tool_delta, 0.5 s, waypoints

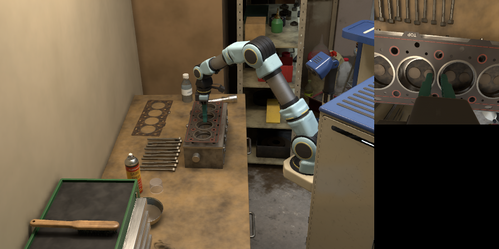R 16 1096 1828, -1 100 -1, 13 1 99, 17. Camera 1246, -3 52 85, 100 6 0

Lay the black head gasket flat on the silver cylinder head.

R502504519499500500484
